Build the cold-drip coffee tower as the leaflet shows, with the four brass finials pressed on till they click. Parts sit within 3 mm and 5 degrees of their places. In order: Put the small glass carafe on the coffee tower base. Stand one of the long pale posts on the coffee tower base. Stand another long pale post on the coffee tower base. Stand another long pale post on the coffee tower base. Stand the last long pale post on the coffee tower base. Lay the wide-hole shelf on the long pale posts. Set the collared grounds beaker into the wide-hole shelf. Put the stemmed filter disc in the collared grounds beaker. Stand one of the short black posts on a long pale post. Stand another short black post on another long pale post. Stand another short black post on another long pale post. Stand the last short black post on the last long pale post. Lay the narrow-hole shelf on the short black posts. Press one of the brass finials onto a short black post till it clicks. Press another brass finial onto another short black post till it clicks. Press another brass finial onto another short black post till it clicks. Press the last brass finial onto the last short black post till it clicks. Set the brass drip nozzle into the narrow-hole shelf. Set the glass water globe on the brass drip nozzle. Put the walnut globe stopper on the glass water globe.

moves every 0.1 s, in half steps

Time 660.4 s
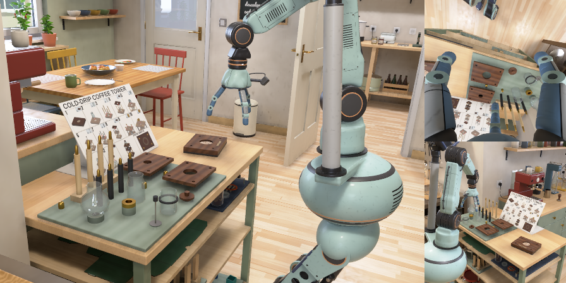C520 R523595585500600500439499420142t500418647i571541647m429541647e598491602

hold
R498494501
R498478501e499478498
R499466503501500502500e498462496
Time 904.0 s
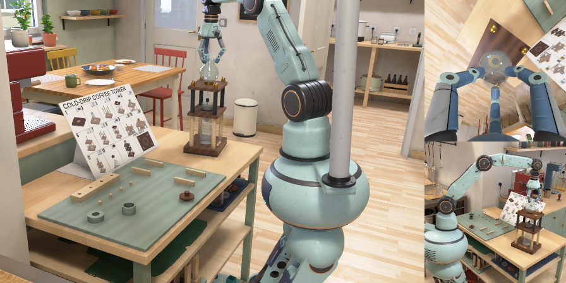C520 R500569694500600500402500521044t500470646i526515646m475515646e542506618

Rt500490500i508505500m491505500
Rt500494500m494504500
hold
R500490500m499500500
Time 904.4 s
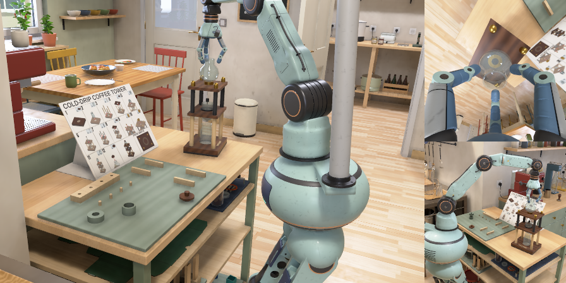C520 R500568694500600500402500521060t500462646i533519646m467519646e542506618

R500470500
R499456483500496500500
R496456451500490500500
R492468421500482500500
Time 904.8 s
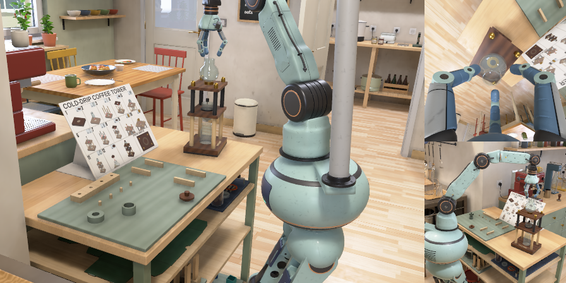C520 R500560687500600500401500515060t500462646i533519646m467519646e543503614

R490488402500476500500
R488504394500474500500
R488514394498476501500
R490524397497476500500
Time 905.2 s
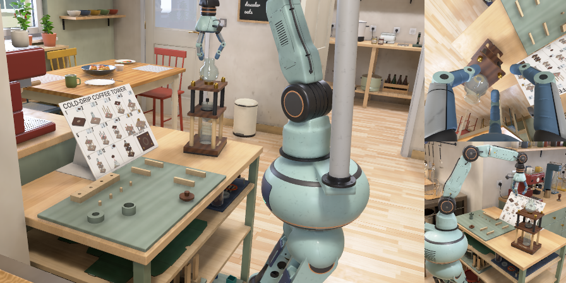C520 R497561665500600501400500497060t500462646i533519646m467519646e548492596

R490532400497476500500
R489538401500478500500
R490546402500478500500
R491552407497478500500
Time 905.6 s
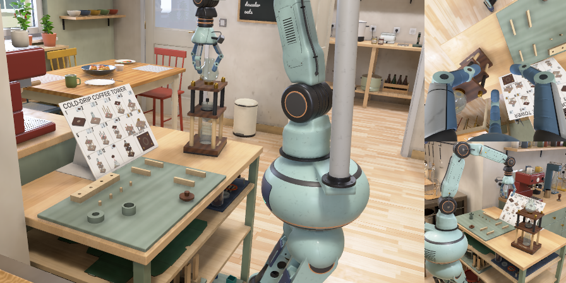C520 R495571643500600501402500479060t500462646i533519646m467519646e554487583

R492556411497478500500
R492560414498478501500
R491564417498480501500
R490568418499482498500
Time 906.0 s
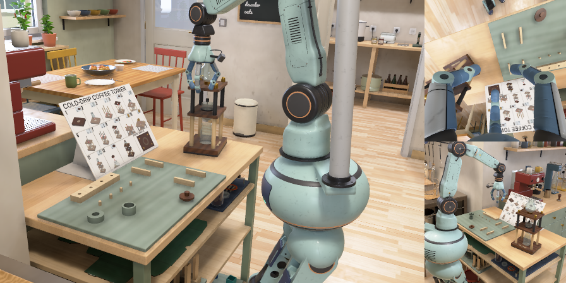C520 R493584624500600500407500464060t500462646i533519646m467519646e556485576

R491570422499482498500
R492574424498482501500
R493574425498482501500
R493576425498482501500
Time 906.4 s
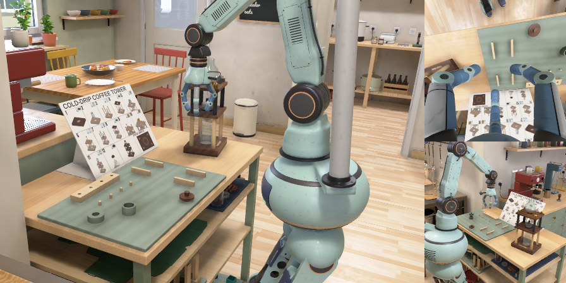C520 R492601607501600501412501452060t500462646i533519646m467519646e554486575

R492578424498482501500
R492576427498482501500
R492576427498482501500
R492578424498484501500
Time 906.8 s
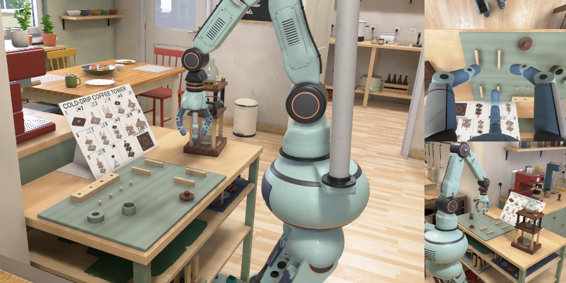C520 R490618590501600501420501440060t500462646i533519646m467519646e545488574

R492576427498484501500
R492576427498482501500
R492576427498482501500
R491574429498484501500
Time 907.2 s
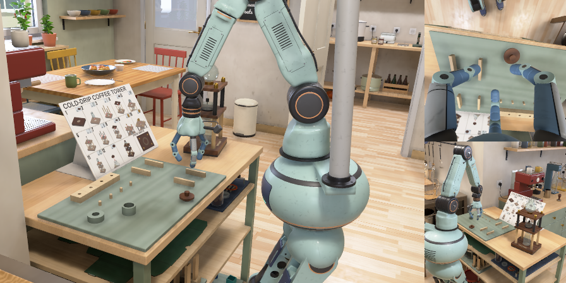C520 R488635574500600501428501431060t500462646i533519646m467519646e532494571

R492568434498486501500
R494560445498486501500
R496552460498490501500
R497538477498496501500
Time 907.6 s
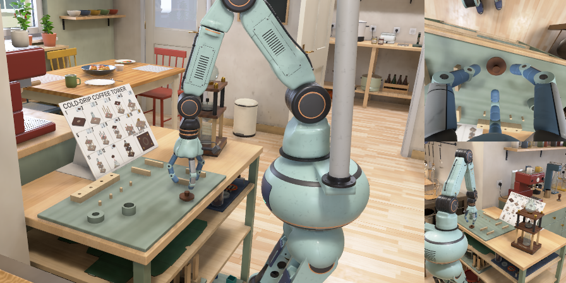C520 R487647564500600500434500425060t500462646i533519646m467519646e519502566

R498526491500498500500
R499516498
R500508500
hold
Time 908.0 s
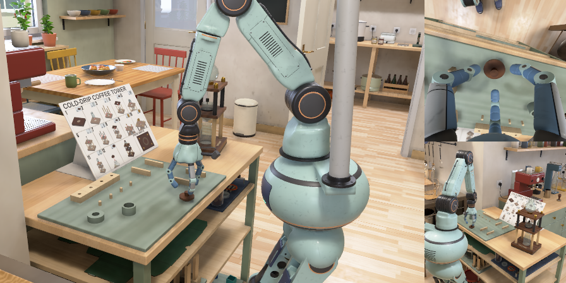C520 R487650563500600500435501424060t500462646i533519646m467519646e516505565

hold
hold
hold
R500514503t500511500i490494500m510495500
R498528504498500501500
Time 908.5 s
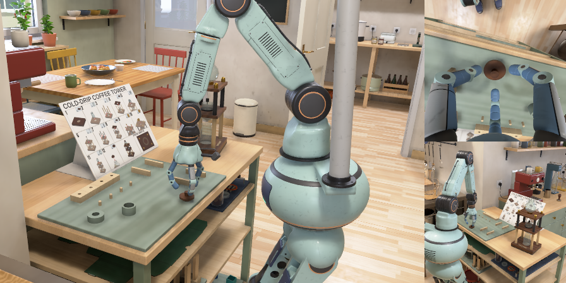C520 R487652563500600500435500424050t500468646i529517647m471517646e515506565

R497528503t500511500i490494500m510495500
R498518501t500505498i492495497m508495497
R500510500t500502500i498499500m502498500
Rt500507498i491495496m509495496
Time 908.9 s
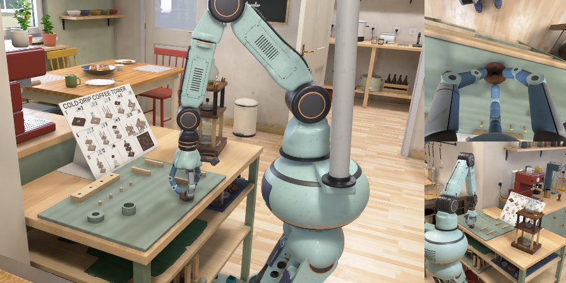C520 R487656564500600500435500424032t500475645i521512645m479512645e511509565

Rt500500502i501501502m499501502
Rt500505499i492496498m507496498
Rt500501501i500500502m500500502
Rt500503501i498499501m502499501
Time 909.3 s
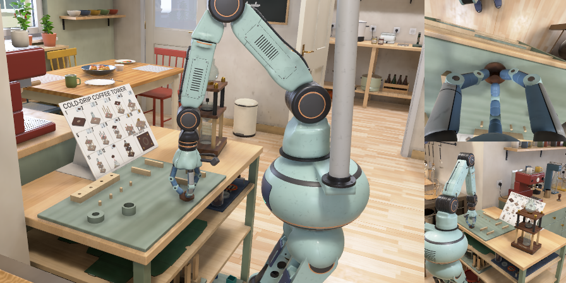C520 R487656564500600500435500424023t500479646i516510645m484510645e511509565

Ri499499502m501499502
Rt500504501i497498501m503498501
Rt500505500i496498500m504498500
Rt500505500i495497500m504497500
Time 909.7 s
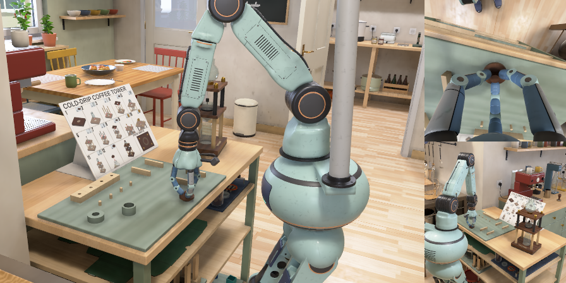C520 R487656564500600500435500424016t500484647i514508647m486508647e511509565

Rt500506500i495497500m504497500
Rt500501499i499499499m501499499
Rt500511494i487492491m513493492
Rt500520488i475485481m525486482
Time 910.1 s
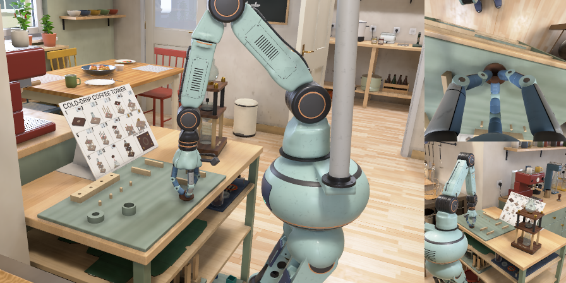C520 R487656564500600500435500424011t500486646i511507646m488507646e511509565

R500496500t500526483i468482473m532482474
R500480500i470482475m531482475
R501460504i470483475
R503442523500504500500m530482475
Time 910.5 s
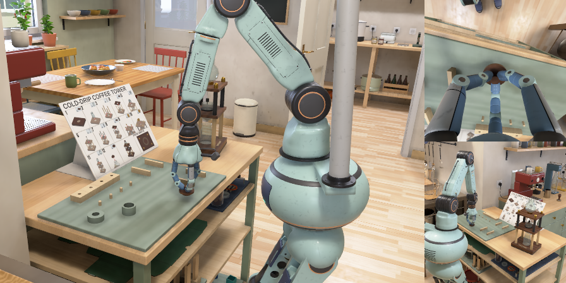C520 R487650565499600500434499425010t500487645i511507645m489507646e515506566

R504428543500510500500t500524485
R506424557499514498500
R508424566500516497500
R509426568502516499500
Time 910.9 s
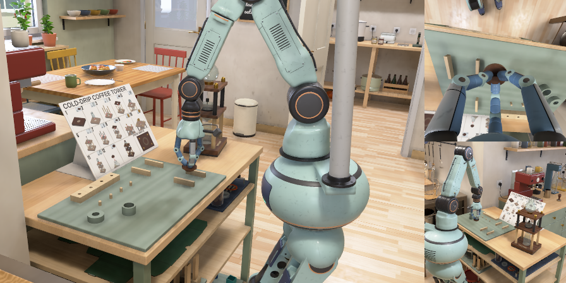C520 R488633577500600499427499432010t500487645i511507645m489507646e529496571

R509424571502514499500
R507424569502516499500
R506424570502516499500
R507426569502516499500
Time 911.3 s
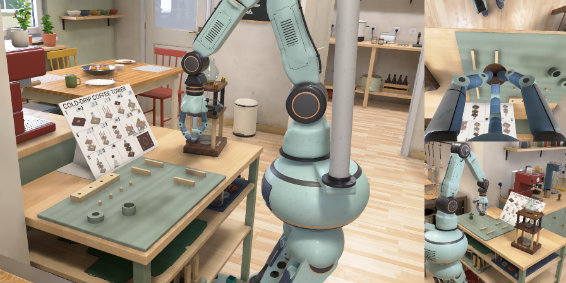C520 R490616593500600499419499441010t500487645i511507645m489507646e544489574

R506424570502516499500
R507424572502516499500
R507424572502516499500
R506424570502516499500
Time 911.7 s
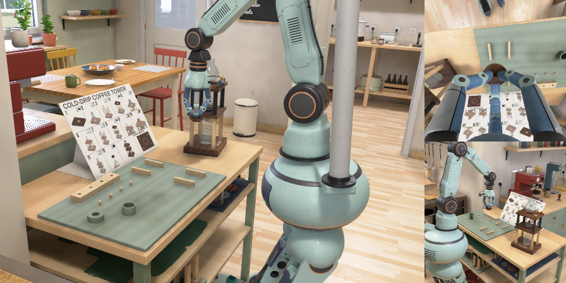C520 R491600608499600499413499451010t500487645i511507645m489507646e553486575

R506426570502516499500
R507428572502516499500
R505428573502516499500
R507430575500516500500
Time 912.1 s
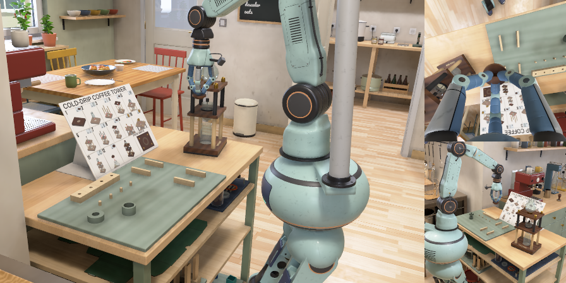C520 R493583624499600500408499462010t500487645i511507645m489507646e557485575

R508434576500518500500
R509436580502518499500
R507438582502518499500
R507444585502518499500
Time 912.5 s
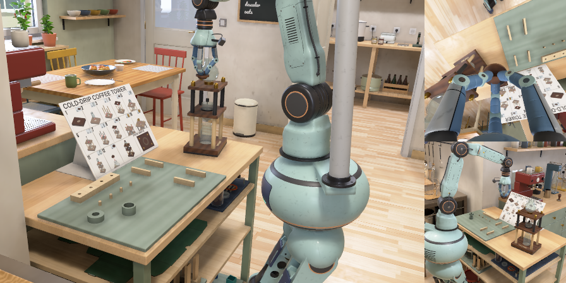C520 R495569641499600499403499475010t500487645i511507645m489507646e555486580

R507448587502520499500
R509454590502520499500
R509458593500520500500
R509464596500522500500
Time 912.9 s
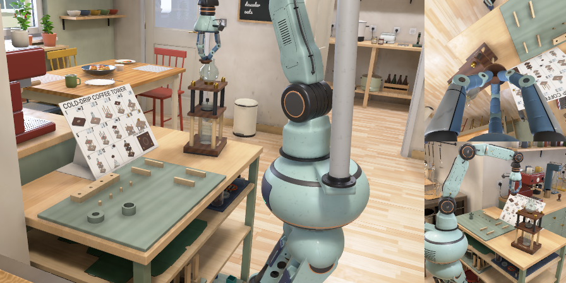C520 R497559661499600499401499490010t500487645i511507645m489507646e550490591

R511470599502522499500
R510476600502522499500
R510482600502522499500
R509488593503522500500
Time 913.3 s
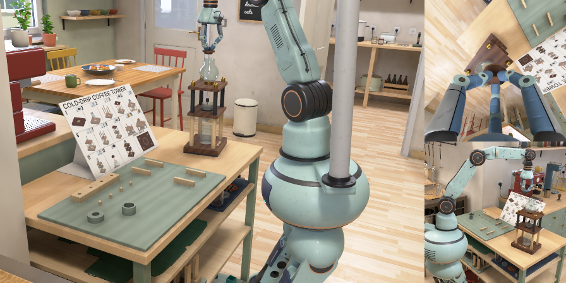C520 R499554683500600499400500506010t500487645i511507645m489507646e545498607

R507494582501520502500
R504506559500514500500
R502520540502508499500
R501522520
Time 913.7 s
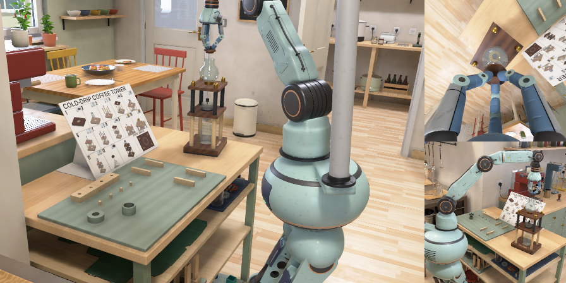C520 R500556694500600499401500516010t500487645i511507645m489507646e542507619

R499518506
R500510500
hold
R500502500
hold
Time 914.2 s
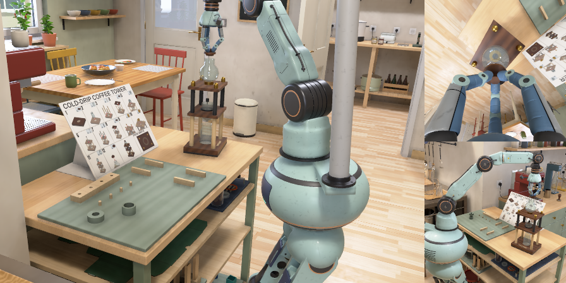C520 R500558695500600500401500516010t500487645i511507645m489507646e542507620

hold
hold
R500508500i471483476m530481474
R500516497
R500518497
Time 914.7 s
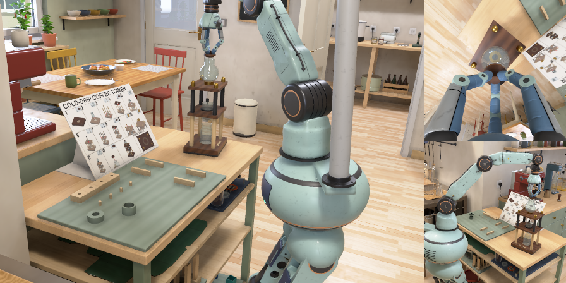C520 R500560694500600500401500516010t500487645i511507645m489507645e542507619

R500516500
R500514500
R500510500
R500506500
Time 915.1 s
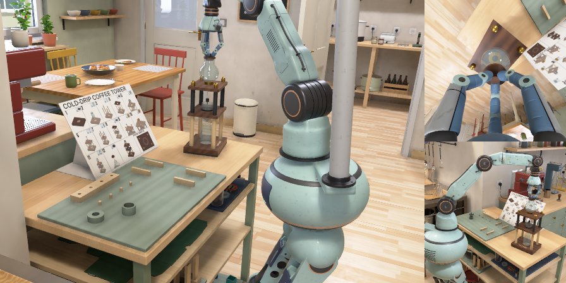C520 R500563694500600500401500516010t500487645i511507645m489507645e542506619

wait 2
Rt500519489i477486483m524485482
Rt500507497i491495495m509494495
Rt500499500i501500500m499500500
Rt500497500i502502500m498501500
Rt500495500i504502500m496502500
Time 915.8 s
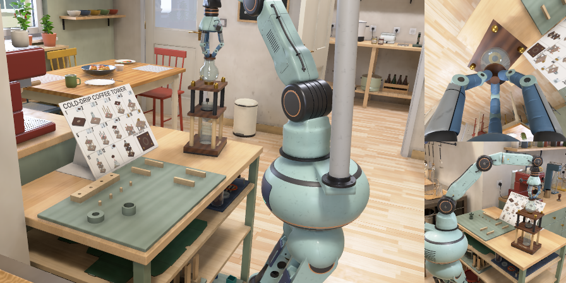C520 R500563694500600500401500516014t500484646i513508646m487508646e542506619

Rt500482500i516509500m485509500
Rt500473500i529516499m472516499
Rt500477500i528516499m470517498
Rt500489500i518510499m480511499
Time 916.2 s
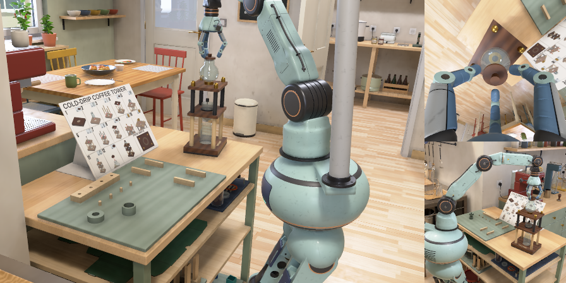C520 R500563694500600500401500516067t500459646i536521646m464521646e542506619

Ri503502501m497502501
Ri497498501m505497501
Ri495497501m506497501
hold
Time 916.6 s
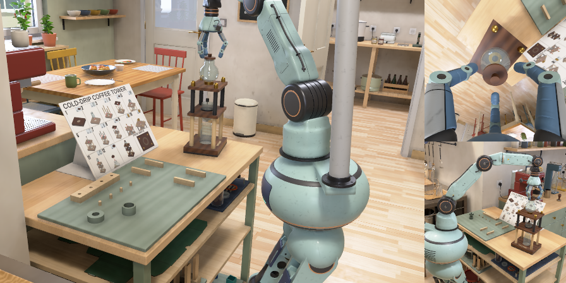C520 R500563694500600500401500516073t500457646i539522646m461522646e542506619

hold
R500496500
R502480499
R503464495
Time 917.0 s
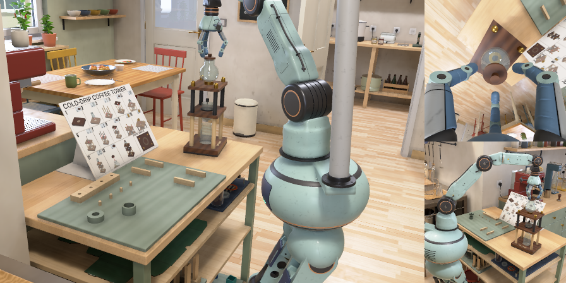C520 R500561694500600500401500516071t500457646i537521646m462522646e543506619

R518458472
R537462444
R550474423
R554486414
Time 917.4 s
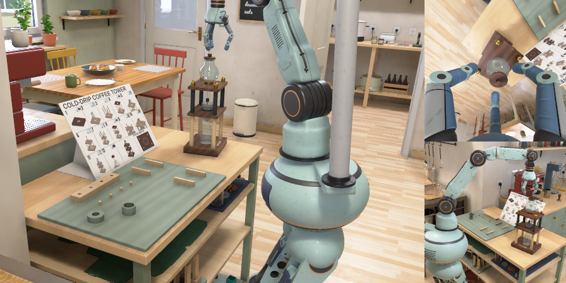C520 R507553684500600500401500516070t500457646i537521646m462522646e549497607

R552492419
R547494428
R537496441
R532496453
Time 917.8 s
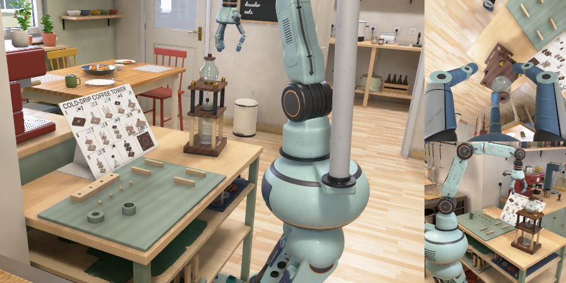C520 R517552668500600501401500516070t500457646i537521646m462522646e557488590

R522496469
R512498483
R505500491
hold
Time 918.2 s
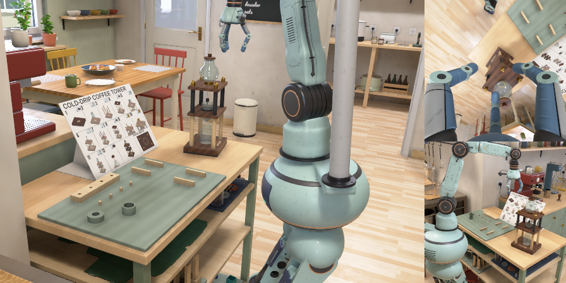C520 R521552663500600500401500516070t500457646i537521646m462522646e560486585

hold
R500500500
hold
hold
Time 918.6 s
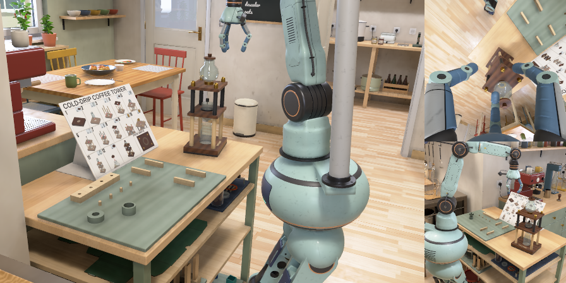C520 R521552663500600500401500516070t500457646i537521646m462522646e560486585

hold
hold
hold
hold
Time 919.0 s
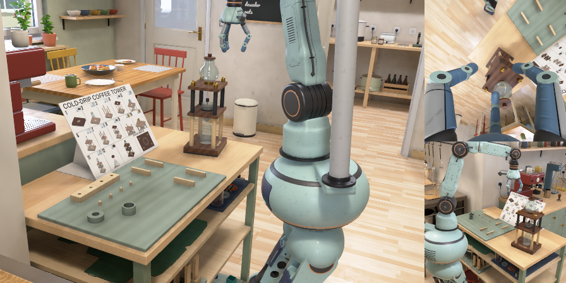C520 R521552663500600500401500516070t500457646i537521646m462522646e560486585

done
